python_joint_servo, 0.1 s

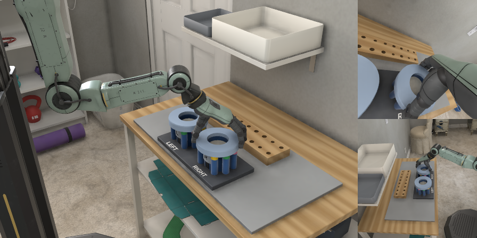R joints 6 -3 104 -3 -65 4, 551 -42 125, -2 0 -100, 98 -18 -2, 115, tips 20 -19 145, 29 134 144, 4 134 146, -17 129 144. Torso joints 775. Base. Camera 259 -1115 857, 13 85 -51, 98 -17 -4
arm.servo_j([0.111, -0.060, 1.813, -0.048, -1.129, 0.078])
arm.gripper.move(0.115)
arm.move_thumb(0.020, -0.019, 0.145)
arm.move_index(0.029, 0.134, 0.144)
arm.move_middle(0.004, 0.134, 0.146)
arm.move_ring(-0.017, 0.129, 0.144)
torso.move(0.775)
base.move(0.000, 0.000, 0.000)

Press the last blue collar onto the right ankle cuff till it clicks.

arm.servo_j([0.109, -0.062, 1.819, -0.052, -1.137, 0.084])
arm.move_thumb(0.020, 0.022, 0.148)
arm.move_index(0.027, 0.106, 0.151)
arm.move_middle(0.005, 0.118, 0.148)
arm.move_ring(-0.016, 0.121, 0.146)
